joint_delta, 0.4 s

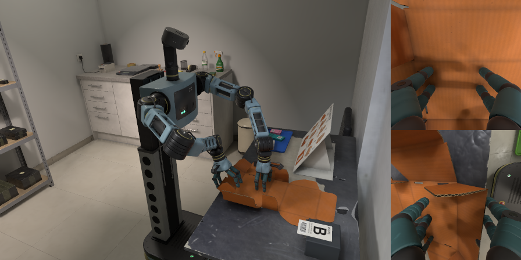R joints 79 35 -117 122 -139 71 103, 377 -95 56, 34 0 -94, -94 0 -34, 93, tips 18 -54 131, 19 56 131, -19 56 131, -19 -54 131. L joints 79 4 -116 59 -86 61 -33, 510 24 17, 0 0 -100, 1 -100 0, 78, tips 19 47 131, 19 -47 131, -19 -47 131, -19 46 131. Torso joints 721. Base. Camera 829 -1134 856, -47 78 -41, 87 48 -7

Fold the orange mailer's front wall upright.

R530489550382734457321499t500500500i500499500m500497501r500500500 L491496498488500496493501t499500500i500499501m500502500r500501500 T499 B500500500
